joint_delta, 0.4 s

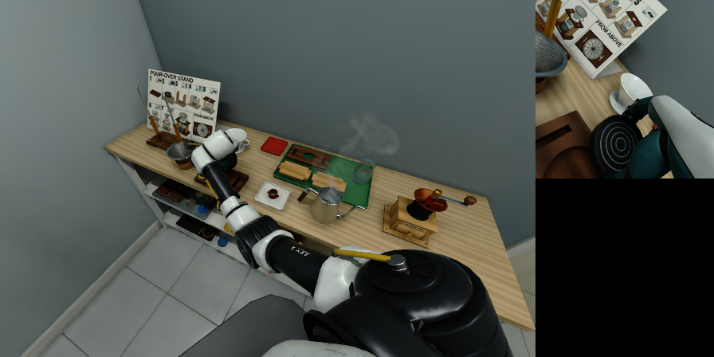R joints 44 -3 64 -29 -66 38, 684 -274 91, 16 -8 -98, 82 -55 18, 81, tips 14 -2 124, 23 94 125, 6 94 125, -10 43 56, -22 42 51. Torso joints 329. Base. Head -35 44. Camera 84 -49 630, 55 -41 -73, -57 -82 3

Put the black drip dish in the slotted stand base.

R502469498535421455485t501513501i499492500m500495500r500500500l501499500 B500500500 E501500
